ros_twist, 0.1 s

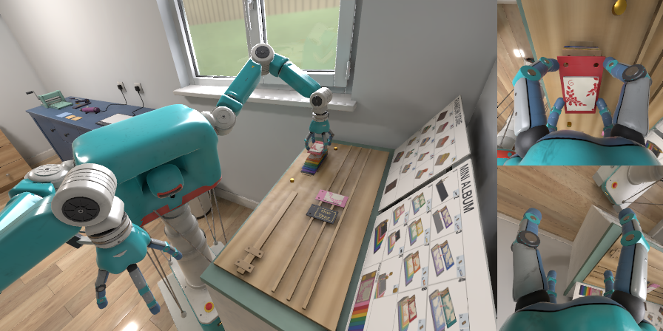R 456 -163 208, -1 -1 -100, 0 100 -1, 126, tips 0 -73 123, 72 0 123, 0 72 123, -72 0 123. L 239 627 72, -1 0 -100, 41 91 0, 83, tips 0 50 123, 46 0 123, 0 -47 123, -48 0 123. Base. Camera 814 -109 611, -70 44 -56, 60 79 -13

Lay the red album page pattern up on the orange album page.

right_twist: {linear: {x: 0.000, y: 0.000, z: 0.000}, angular: {x: 0.00, y: 0.00, z: 0.00}}
right_gripper: {position: 0.126}
right_thumb: {thumb_x: 0.000, thumb_y: 0.000, thumb_z: 0.000}
right_index: {index_x: 0.000, index_y: 0.000, index_z: 0.000}
right_middle: {middle_x: 0.000, middle_y: 0.000, middle_z: 0.000}
right_ring: {ring_x: 0.000, ring_y: 0.000, ring_z: 0.000}
left_twist: {linear: {x: -0.001, y: 0.002, z: -0.041}, angular: {x: 0.00, y: 0.00, z: 0.00}}
left_gripper: {position: 0.068}
left_thumb: {thumb_x: 0.000, thumb_y: 0.000, thumb_z: 0.000}
left_index: {index_x: 0.000, index_y: 0.000, index_z: 0.000}
left_middle: {middle_x: -0.010, middle_y: -0.001, middle_z: 0.003}
left_ring: {ring_x: 0.000, ring_y: 0.000, ring_z: 0.000}
cmd_vel: {linear: {x: 0.000, y: 0.000}, angular: {z: 0.00}}
